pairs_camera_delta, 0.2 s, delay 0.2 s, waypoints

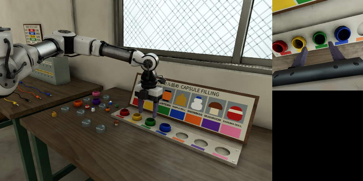R 50 97 777, -2 94 34, 80 21 -56, 62. Base. Camera 416, 2 -94 -33

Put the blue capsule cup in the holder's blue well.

position x=+67 y=+12 z=-36 rotation rx=-0.1 ry=+0.2 rz=+0.1 | base forward=+0 left=+0 turn_left=+0.0
